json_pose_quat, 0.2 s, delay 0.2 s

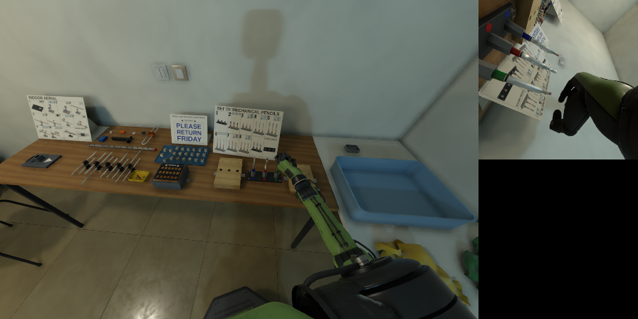R 611 -416 183, 85 -53 3, 50 82 28, 10, tips 17 30 106, 18 65 108, 6 43 74, -10 40 66. Base. Head -17 45. Camera 128 -23 737, 67 -20 -71, -29 -96 0
{"arm": {"position": [0.611, -0.416, 0.183], "rotation": [0.712, 0.283, 0.635, -0.097], "gripper": 0.010, "thumb": [0.017, 0.030, 0.106], "index": [0.018, 0.065, 0.108], "middle": [0.006, 0.043, 0.074], "ring": [-0.010, 0.040, 0.066]}, "base": [0.000, 0.000, 0.000], "head": [-0.293, 0.791]}

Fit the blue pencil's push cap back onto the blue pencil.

{"arm": {"position": [0.583, -0.459, 0.177], "rotation": [0.539, 0.416, 0.725, -0.105], "thumb": [0.018, 0.029, 0.106], "middle": [0.006, 0.044, 0.073], "ring": [-0.010, 0.040, 0.065]}}
